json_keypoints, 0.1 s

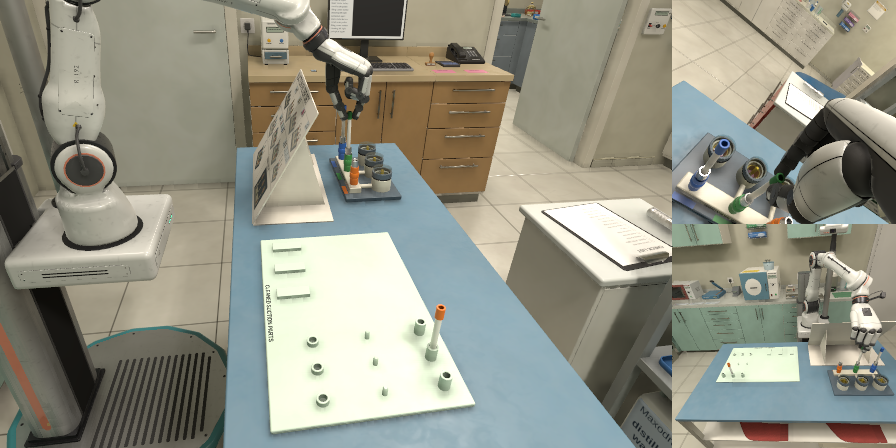R 666 169 197, 7 -2 -100, 100 1 7, 0, tips 22 52 177, 22 82 178, 9 63 92, -14 60 81, -31 59 74. Base. Camera 440 -939 541, 15 84 -52, 99 -16 4
{"arm": {"points": [657.2, 171.2, 316.6, 655.9, 169.0, 196.3, 675.8, 169.3, 197.7], "thumb": [22.1, 51.6, 176.7], "index": [22.5, 81.7, 178.3], "middle": [9.3, 63.0, 91.8], "ring": [-14.3, 60.3, 81.4], "little": [-31.0, 58.6, 73.8]}, "base": [0.0, 0.0, 0.000]}

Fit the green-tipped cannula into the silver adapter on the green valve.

{"arm": {"points": [657.5, 171.3, 311.7, 656.0, 169.2, 191.3, 676.2, 169.5, 192.7], "thumb": [22.6, 56.6, 175.5], "index": [23.0, 76.5, 176.9], "middle": [9.2, 63.0, 92.0], "ring": [-14.5, 60.4, 81.3], "little": [-30.4, 58.6, 73.9]}, "base": [0.0, -0.1, 0.000]}
